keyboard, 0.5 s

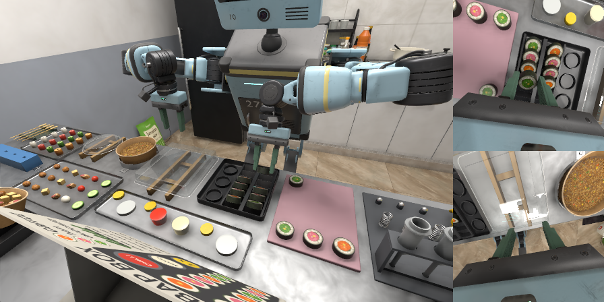R -198 320 670, 0 100 -1, -92 0 40, 56. L 91 382 498, -16 91 -39, -92 0 39, 38. Base. Camera 1273, -3 54 84, 100 5 0

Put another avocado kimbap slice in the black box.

L> a1 f37 w1 x2
